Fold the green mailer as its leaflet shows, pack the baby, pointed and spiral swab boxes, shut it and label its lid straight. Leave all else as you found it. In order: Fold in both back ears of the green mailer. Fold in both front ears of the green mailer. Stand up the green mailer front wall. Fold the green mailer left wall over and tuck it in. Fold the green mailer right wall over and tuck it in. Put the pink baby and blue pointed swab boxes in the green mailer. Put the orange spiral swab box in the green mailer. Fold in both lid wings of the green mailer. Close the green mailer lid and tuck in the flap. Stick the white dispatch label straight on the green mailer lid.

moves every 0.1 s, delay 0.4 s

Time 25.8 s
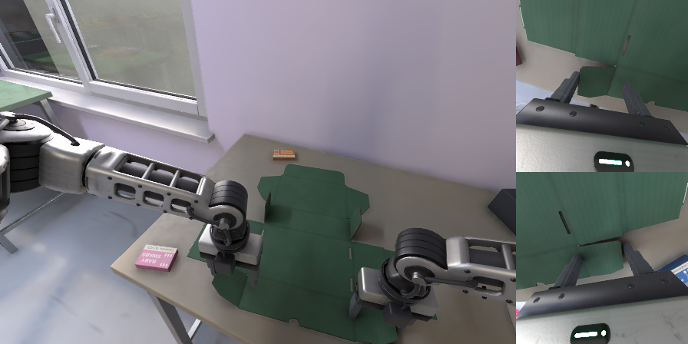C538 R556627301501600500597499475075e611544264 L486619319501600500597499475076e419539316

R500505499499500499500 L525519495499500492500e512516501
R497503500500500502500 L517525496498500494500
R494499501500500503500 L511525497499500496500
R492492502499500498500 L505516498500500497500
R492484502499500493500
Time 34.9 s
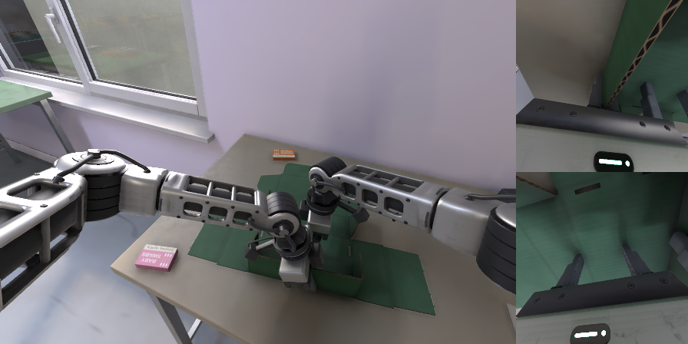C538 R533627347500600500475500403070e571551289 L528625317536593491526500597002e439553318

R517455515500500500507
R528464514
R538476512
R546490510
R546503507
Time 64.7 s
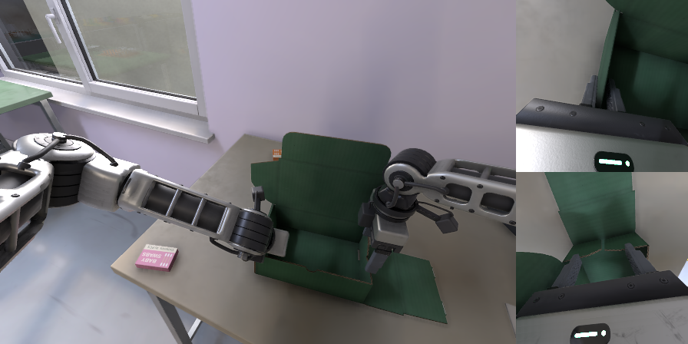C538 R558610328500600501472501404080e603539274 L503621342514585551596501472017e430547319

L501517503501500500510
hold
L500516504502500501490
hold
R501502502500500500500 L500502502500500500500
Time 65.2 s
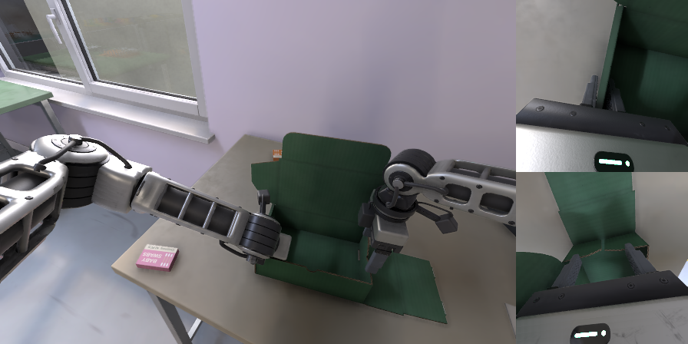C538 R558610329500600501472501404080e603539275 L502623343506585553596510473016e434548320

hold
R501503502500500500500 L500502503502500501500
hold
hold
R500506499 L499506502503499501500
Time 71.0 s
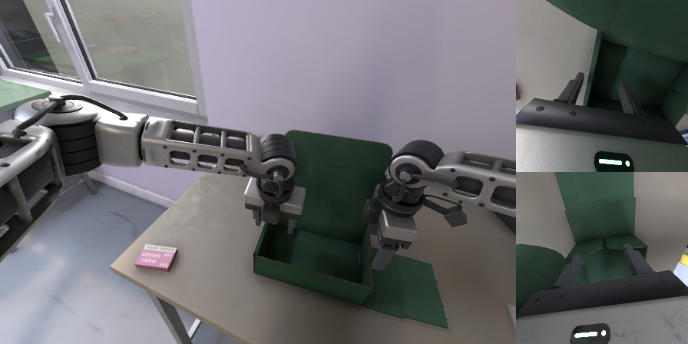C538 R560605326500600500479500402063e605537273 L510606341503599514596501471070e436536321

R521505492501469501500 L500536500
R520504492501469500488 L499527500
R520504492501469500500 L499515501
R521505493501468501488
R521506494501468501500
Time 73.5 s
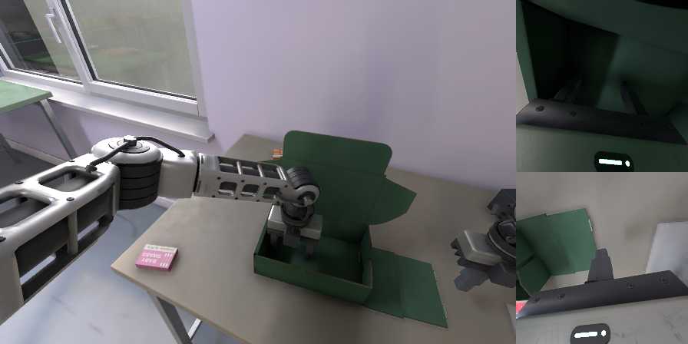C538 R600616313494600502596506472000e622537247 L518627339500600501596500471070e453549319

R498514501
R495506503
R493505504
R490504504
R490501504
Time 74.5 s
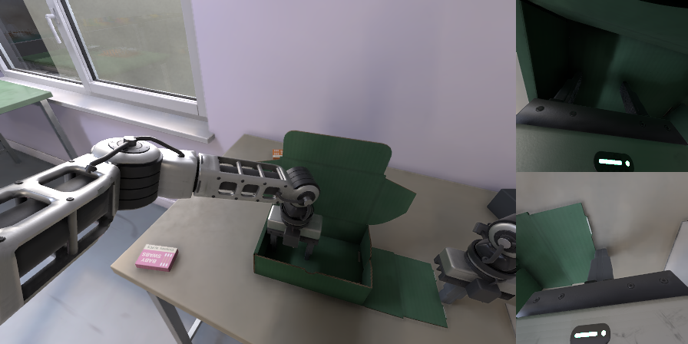C538 R597628312494600502595506470000e620542249 L518627339500600501596500471070e453549319

R485479506
R482481507
R477485508
R473489510
R468495511e493496516
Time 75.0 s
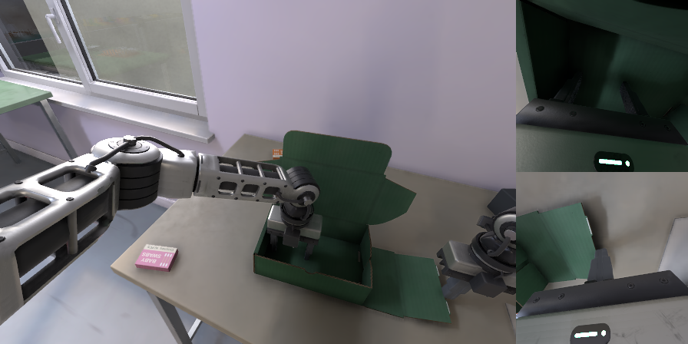C538 R596622312494600502595506469000e621540248 L518627339500600501596500471070e453549319

R467501511e491498519
R481502507e494502511
hold
hold
hold
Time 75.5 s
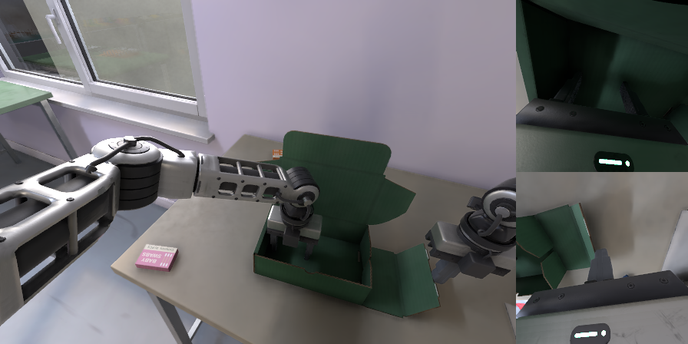C538 R585613315494600502595506470000e620537253 L518627339500600502596500471070e453549320

R497511502501500503500
R493518503502500506500
R488505505502500510500
R484486507503500513534
R483481507505500515500
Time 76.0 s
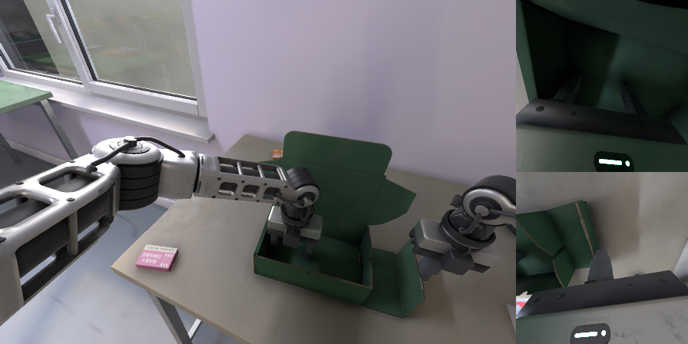C538 R581613317493600502595507470000e618538255 L518627339500600501596500471070e453549319

R484484507505500515540
R483492507503500511540
R481499508502500505528
R478502509
R476503509499500499483
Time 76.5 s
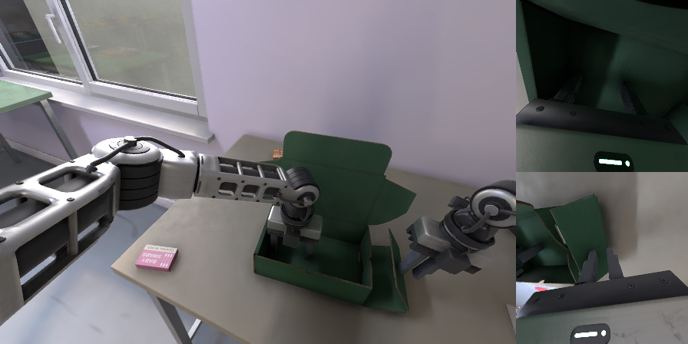C538 R574612319474596508592527471033e619540252 L518627339500600501596500471070e453549319

R476502509499500498500
R477502509499500496497
R479504508501501492500e487494522
R482507507502502488500e486493522
R490505505502502491500
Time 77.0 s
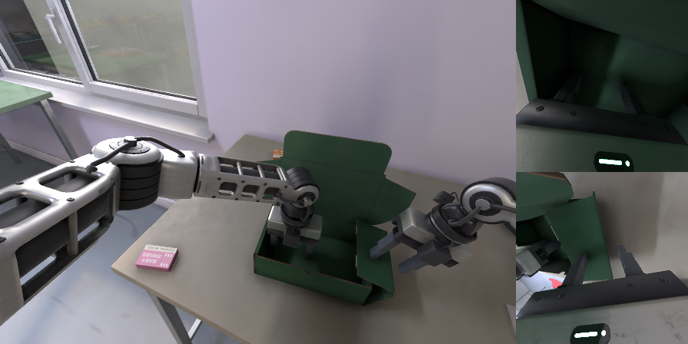C538 R563609322465593511589537472053e617542256 L518627339500600501596500471070e453549319

hold
hold
hold
R500509502503500493500
R500517503507501486492
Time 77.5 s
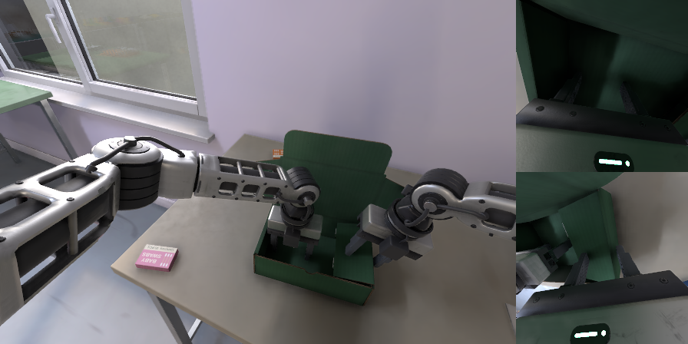C538 R553611325479597514592524470050e611540266 L519627339500600501596500471070e453549319

R502521502512502483500
R504522501516502483484
R507521499518502484500
R504520499519501487494
R505515500513500492500
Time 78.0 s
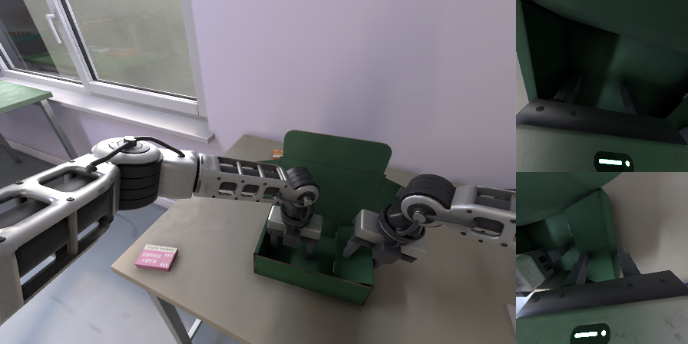C538 R553613326490598519594516471044e609540268 L518627339500600501596500471070e453549319

R505512503505500498494
R506508504501500500500
R506508506501500499496
R507511506500500496500
R506515505498500494497 L498514500500500501500
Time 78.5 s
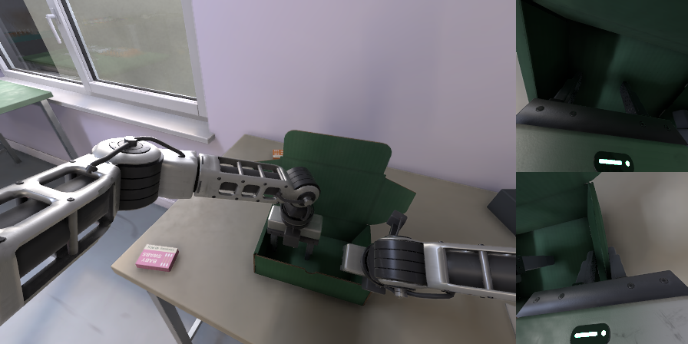C538 R555621325515586549596500471024e607545269 L519627339500600502596500471070e453549320

R506517503497501493500
R505520503497501493500
R504520503
R503519503498500498500
hold
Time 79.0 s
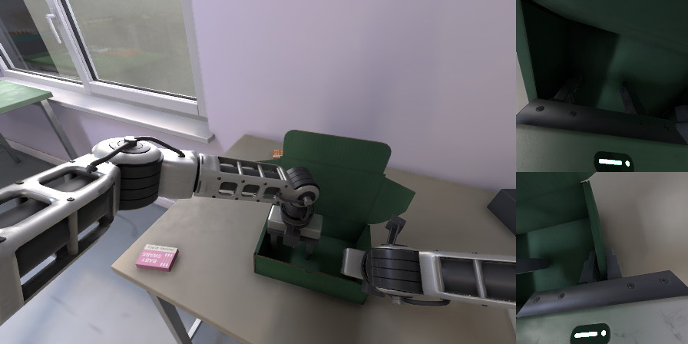C538 R557623327519584551596496471015e606547270 L519627339500600502596500472070e453549320

R502517504
R502516504500500498492
R502514504500500498492
R502512504500500499492
R502511504500500498494
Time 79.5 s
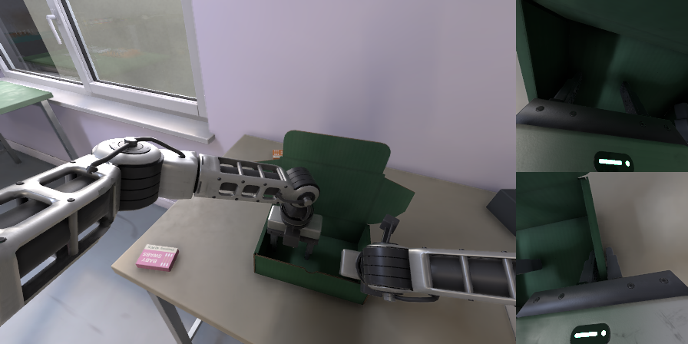C538 R558624327523585548595491470016e604547272 L519627340500600502596500472070e453549320

R502511504499500496494
R502511504499500495494
hold
hold
R503516504499501494510
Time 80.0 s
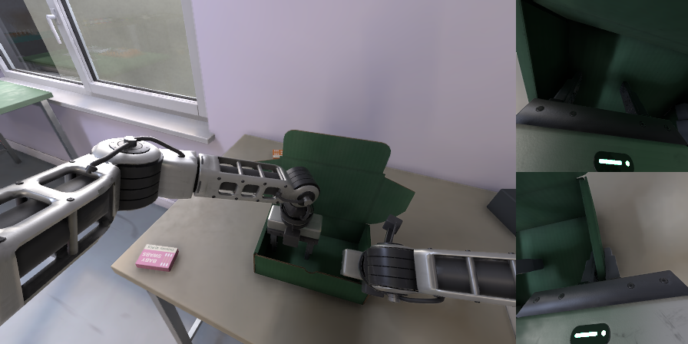C538 R558624326520585548595494471011e605547271 L518627340500600502596500472070e453549320

R503521504499501494505
R503522504
R503519504
R503519504500501495500
hold
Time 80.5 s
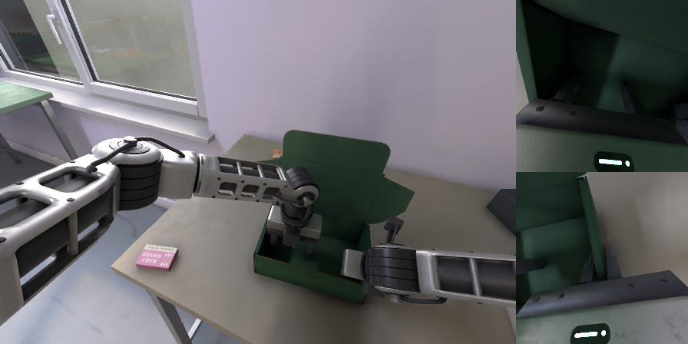C538 R558624326519585549596495471018e606547271 L518627340500600502596500472070e453549320

hold
hold
R502508506503501499517
R501497506503501501500 L498512500
R501487506500502504500 L498503499
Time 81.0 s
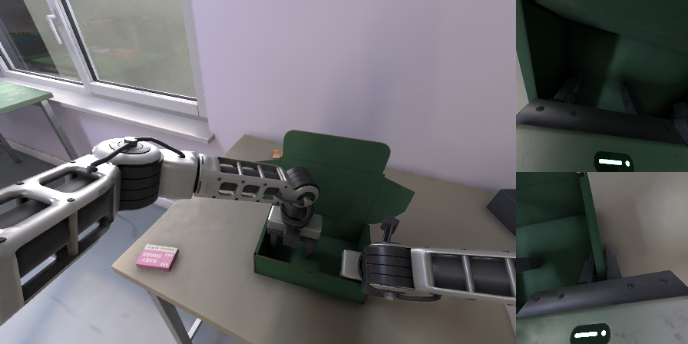C538 R558625326521586547596491472015e605547272 L519627340500600502596500472070e453549320

R501480505495502508521 L498491499
R499473502490501508500 L498474499
R498470499486501506504 L500458500
R499470499484500505500 L500452500
R499472498484502506506 L496455499500500500505
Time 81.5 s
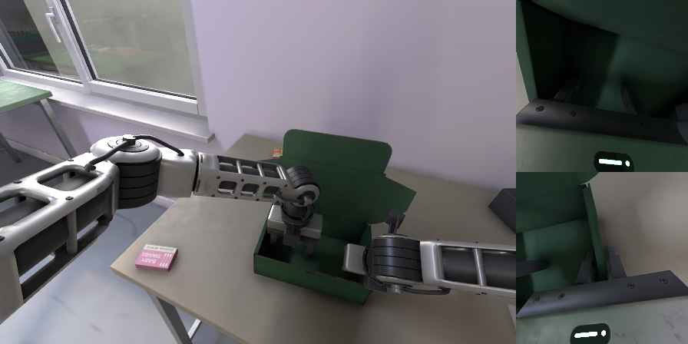C538 R558620326517588545596497471036e606545269 L518626338500600501596501472070e453548319

R503483491490513506500 L478473498500499500500
R507495483496524505506 L458493498500498500506
R510502478499529505500 L448502498499497500500
R511503478500530505507 L447503497499497500506
R511503478499530505500 L448503497500497501500
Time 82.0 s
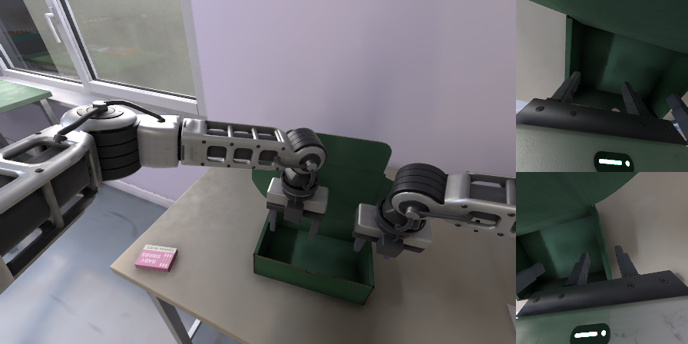C538 R557605326506598520594501467046e608534270 L516605338500600502596501471075e448538321

R510502478499530505506e512501483 L448503497500497501505
R510502478499530505500e512501482 L447503498500497500500
R511502478499529505506e512500481 L447503498500498500506
R511502478499530505500 L448503497499498501500
R511501479499530504506 L448502497499497501506
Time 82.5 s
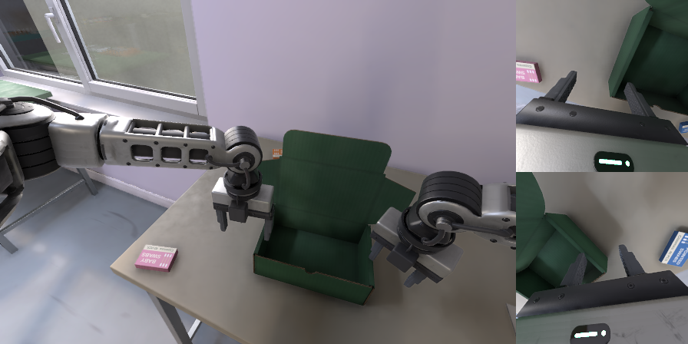C538 R563605314506599514563507423066e613536263 L489605336500600502597501477092e423535318

R510502478499530504500 L448503497500497500500
R510502478499530503507 L448503497500497500505
R510502478499530503500 L448502497500497500500
R511501479499530503506 L451502498
R511501478498530503500 L469502499500499501500
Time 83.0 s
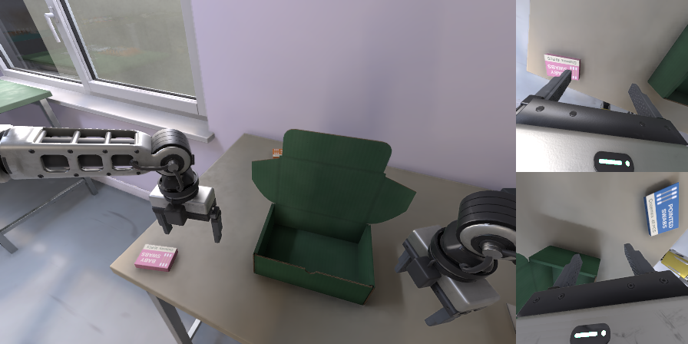C538 R568605302504599510511510401077e620536252 L460606335499600502598501482104e399534306

R511502478498530502507 L490501500
R511502478498530502500
R510502478498530502506
R510501479498530502500
R510501479498530502506
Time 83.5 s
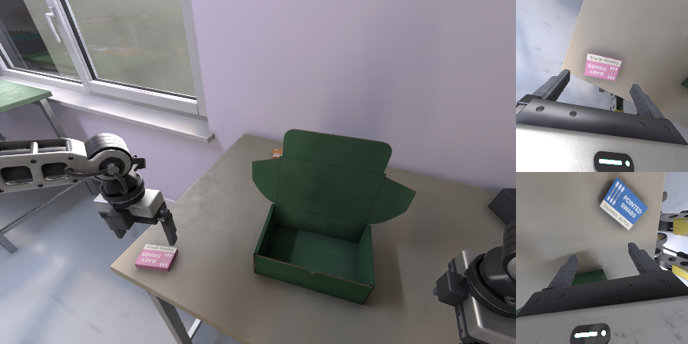C538 R574606290503600506456506411098e624537240 L438607334500600502599501485109e384533289

R510501478498530502500
R509501479499528502500
R506501488499518501500
hold
hold
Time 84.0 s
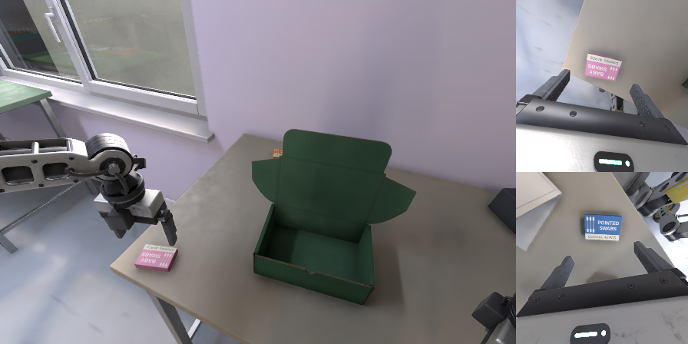C538 R580607278501600501414501449109e627536227 L438607334499600502599501485109e384533289

R500500500
R500503499 L500503500e501496502
R500516500 L500516500500499500500e503500504
R499530500500500500497 L501530501499499499500
R499535500e499508511 L501535501499499499500
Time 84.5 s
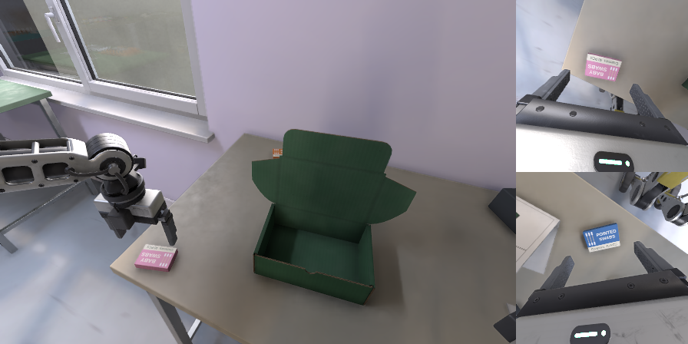C538 R582607274500600500405500468109e627535220 L438607334499600502599501485109e384533289

R499532500501499500493 L501532502500499500490
R499527500 L500527501
R500522499 L500522500
R500512500 L500512500
hold
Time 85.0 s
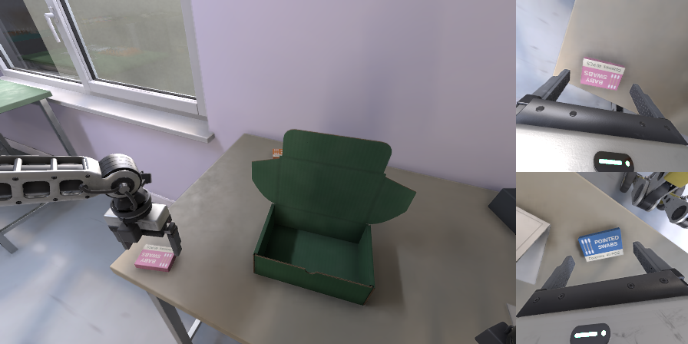C538 R582619274500600499405500468099e627538223 L438619334500600501599500487109e386535292

hold
hold
L500500500
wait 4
R500499499
R500499498
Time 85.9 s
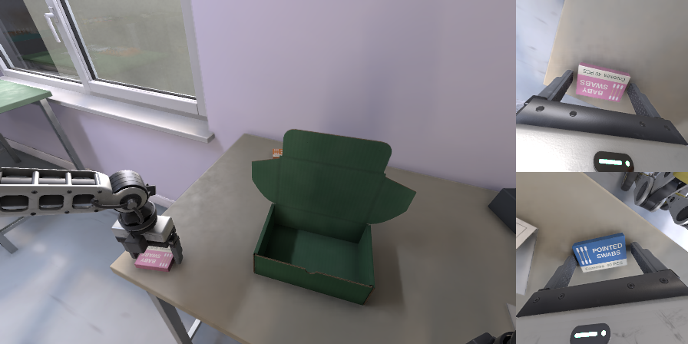C538 R581627274500600500405500467099e626541226 L438627334499600501599501487099e388538294

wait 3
R500500500500500500497 L500500500500500500497
R500500500500500500496 L500500500500500500496
hold
R500500500500500500497 L500500500500500500497
hold
